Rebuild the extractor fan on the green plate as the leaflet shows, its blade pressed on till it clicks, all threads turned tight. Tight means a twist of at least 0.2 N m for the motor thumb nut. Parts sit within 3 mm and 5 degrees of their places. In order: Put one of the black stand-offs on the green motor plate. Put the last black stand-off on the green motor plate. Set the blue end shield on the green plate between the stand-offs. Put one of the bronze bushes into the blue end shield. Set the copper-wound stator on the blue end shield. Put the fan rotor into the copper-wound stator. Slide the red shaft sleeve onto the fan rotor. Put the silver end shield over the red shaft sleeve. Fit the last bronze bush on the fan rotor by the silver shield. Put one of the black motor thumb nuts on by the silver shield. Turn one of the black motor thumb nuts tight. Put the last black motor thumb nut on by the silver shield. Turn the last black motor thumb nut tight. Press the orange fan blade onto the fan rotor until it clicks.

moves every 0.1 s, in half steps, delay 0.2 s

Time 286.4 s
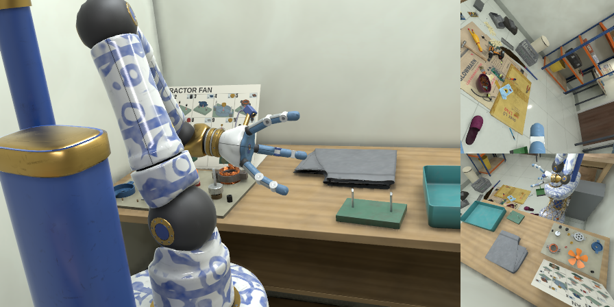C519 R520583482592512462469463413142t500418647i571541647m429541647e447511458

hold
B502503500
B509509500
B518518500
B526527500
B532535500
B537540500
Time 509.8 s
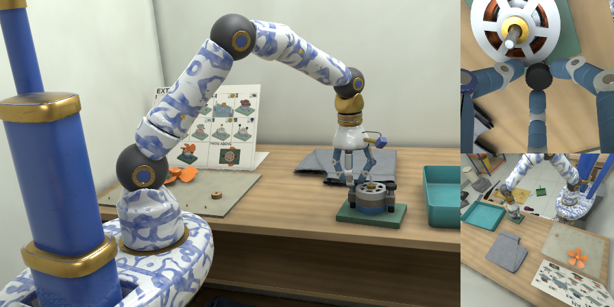C519 R564627546500600500402500482028t500478646i519511646m481511646e497527514

R500500500500512500500t500501500i498499499m500499500
R500500500502548499500t500503498i494496497m504497498
R500500500502584499500t500506497i489493495m508495496
R500500500500600500500i488495495m509495496
R498500501500602500500t500507497i488495495m509495495e490498532
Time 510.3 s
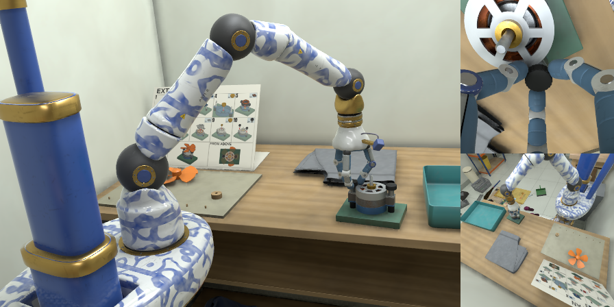C519 R564627545501600501400500505022t500481646i518509646m484509646e497527515

R498500501499604498500t500508496i487495494m510495495
R498498501499602498500t500509496i486495494m511495495
R498498501502602499500
R498498501502602499500i487495494
R498498501500602500500
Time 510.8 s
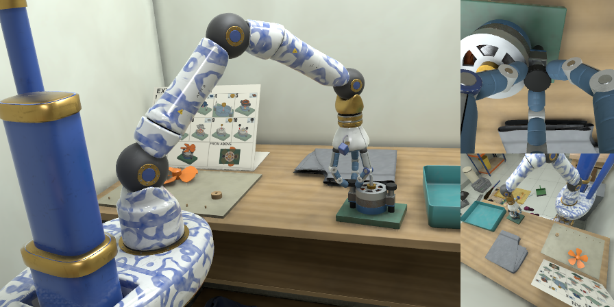C519 R564627545500600500449501586020t500482646i517508646m485508645e495527522

R498500501500604500500t500507497i490496496m508496496
R498500501500602497500t500502499i497499499m503499499
R498498501499594498500t500499500i501500500m500501500
R498498501500558500500t500499500i501501500m499501500
R498500501t500499500i501501500
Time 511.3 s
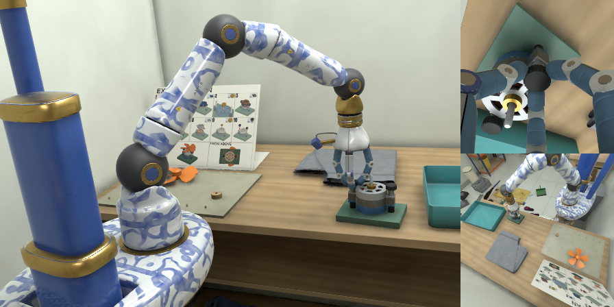C519 R564627545501600499542500591022t500481646i517509646m484508646e493528528

Ri501501500
R500500500500500500500
hold
R500498500500498500500
R500490500500484500500t500500499
R500482500500466500500m500499499
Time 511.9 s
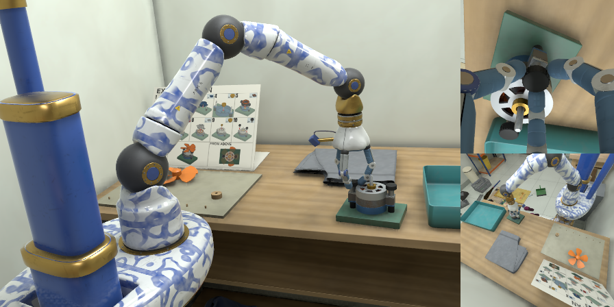C519 R564627546500600499557500582025t500479646i518510646m482509646e492528530

R500486500500442500500
R500496500498420501500m499501500
R500500500500412503500t500499501i501501500
R500500500500410503500m498502501
R500500500500410500500t500499501e503498485
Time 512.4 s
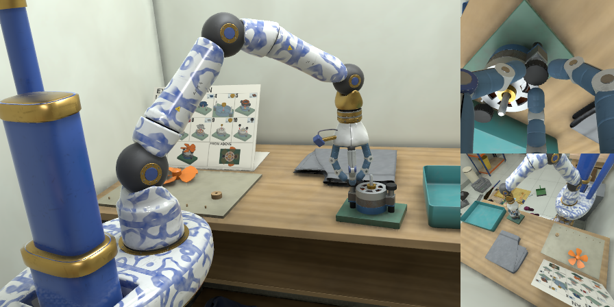C519 R564625546500600499509501600025t500479645i519510646m482509645e492526527

R500500500500410500500i501501501
R500500500498410501500
R500500500498412501500
R500500500501410502500m500501500
R500498500501410502500
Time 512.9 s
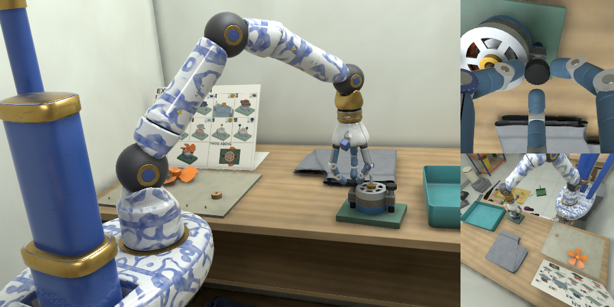C519 R564625546501600499430501571029t500478646i520511647m481510646e494526522

R500500500500410500500
R500502500498414501500
R500508497498434501500
R502516499500456500500t500502500i497499499m501499500
R500512500500476500500t500505500i495497499m503498500
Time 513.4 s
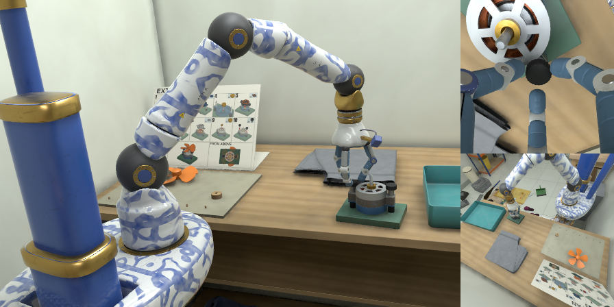C519 R564625546500600500400500496029t500478646i520511647m481511646e496526516

R500504500500488500500
R500500500500498500500t500505500i500501500m504498500
R498500501500512500500t500499500i501501500m504498500
R498502501502550499500t500503499i495497498m503498499
R500502500502588499500t500508496i487492494m509494495
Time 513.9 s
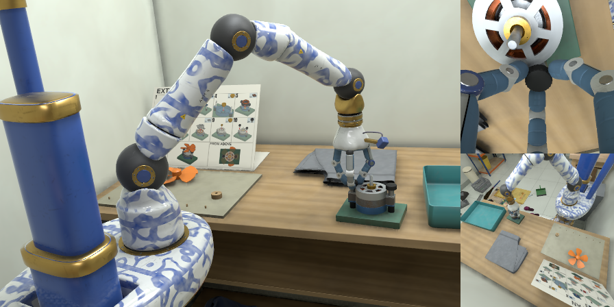C519 R564627546500600500402500481023t500482647i518511647m483510647e497527514

R500500500500604500500t500515493i480489489m514491491
R500500500500608500500t500516492i479489488m515490490
R500500500502608499500i480489489e490500532
R498500501502608499500t500515493i481489489
R498500501500606500500
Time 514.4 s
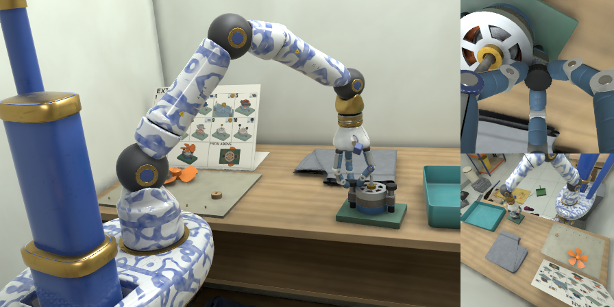C519 R564627546500600500422500562020t500482646i517510646m486509645e496527519

R498500501500606500500t500511495i485492493m511493494
R497500503500606500500t500504498i495497498m504497498
R497500503500598500500t500499500i500501500m499500500
R497500503500562500500t500499500i501502500m499500500
Rt500499500i501503500m498500500
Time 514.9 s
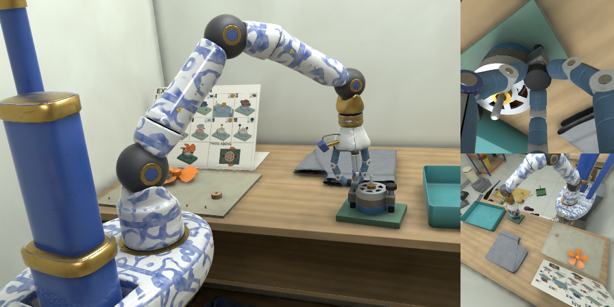C519 R564627545500600499511500599021t500481646i518508646m486509646e493528527

R497500500500502500500t500500499i502502500m499500499
R497500500500500500500i501501500
R500500500m499500499
R500498500500498500500
R500490500500484500500
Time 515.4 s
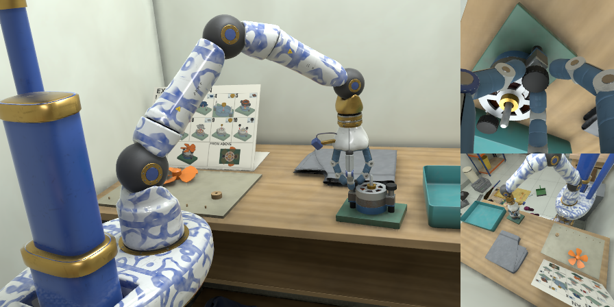C519 R564627546500600499529501596026t500479646i519511646m483511645e492528529

R500482500500466500500
R500486500500440500500
R500496500500418500500m500500501
R502500499498410501500t500499500m499500501
R502498499498410501500m498500501
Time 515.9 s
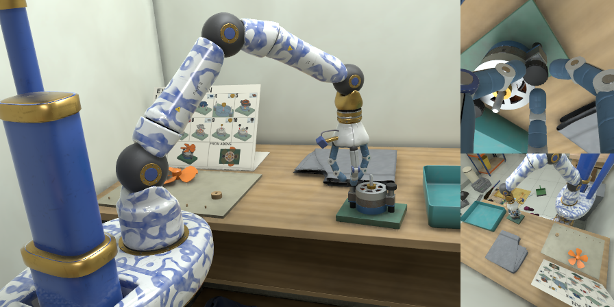C519 R564625546501600500494500600026t500479646i519511646m483511645e492527526

R500498500501408502500t500499501
R500500500501408502500m499501501
R500500500498410501500
R500500500498408501500
R500500500500408500500
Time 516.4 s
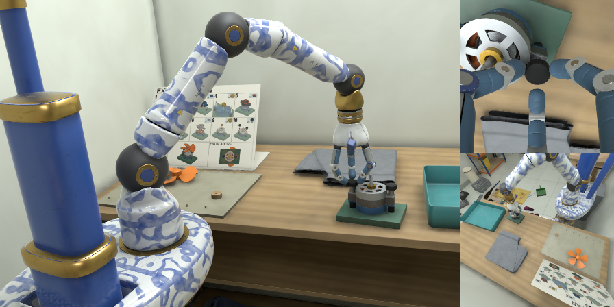C519 R564625546500600500420500559028t500478647i519511646m481511646e494526520

R500502500500412500500t500499500
R500510500500434500500
R500516500500454500500t500504500i498499500m502498500e506506498
R499512498500474500500t500506500i496498500m504497500
R497502500500490500500m504497500
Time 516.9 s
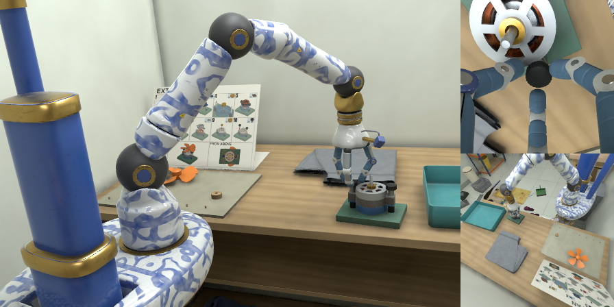C519 R564626546501600500401501488029t500477647i519511646m481512647e496526515

Rt500499500i501501500m505497500
R498502501500508500500t500505498i495497498m505497498
R498502501500522500500t500514493i484491491m516491491
R500500500500534500500t500523488i474485483m524486483
R500500500500538500500t500525486i471484480m526484480
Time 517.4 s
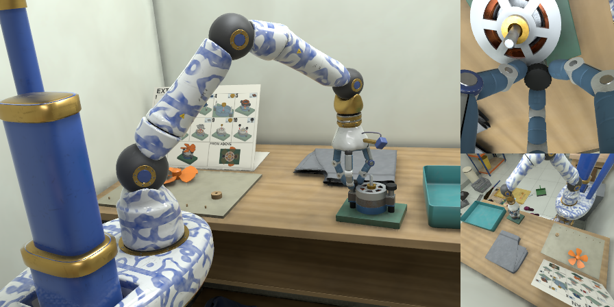C519 R563627546501600500401501484022t500481647i518510646m485509647e496527515

R499500498500538500500t500518491i477489487m518487488
R497500500500540500500t500519490i475489485m518486487
R497500500500540500500t500521489i472488483m521484485
R497500500501540502500t500523487i470487480m523483482
R497500500501540502500
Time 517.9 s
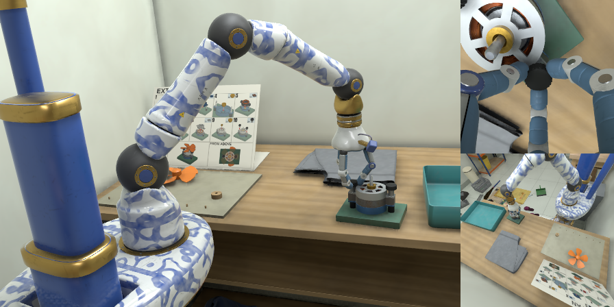C519 R564627546501600500402501520019t500483646i518508646m487509646e496527518

R497500500500538500500
R497500500500538500500i469487481
R497498500500540500500i469488481m522482483
R497498500500540500500
R497498500500540500500
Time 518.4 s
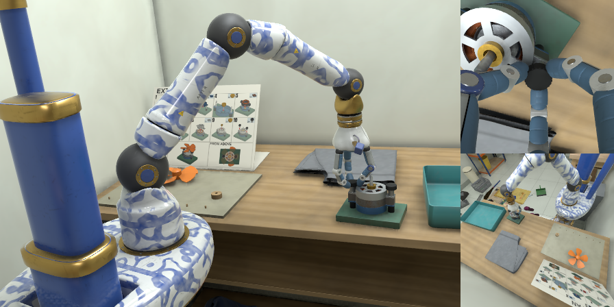C519 R564627546501600500415501553019t500483646i518507646m488509645e495527520

R497498500501540502500
R496498501501540502500
R496498501500538500500t501523487m521481482
R496500501500524500500
Rt501523487i468489481m521481483
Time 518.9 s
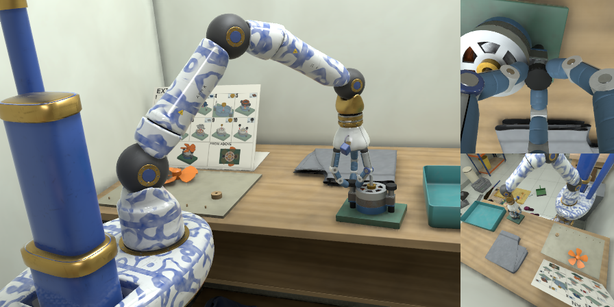C519 R564627546500600500440501580019t500483646i518507646m488509645e495527522

hold
hold
R496498501500518500500t501523487i468490480m520480483
R496498501500534500500
R496498501502540499500
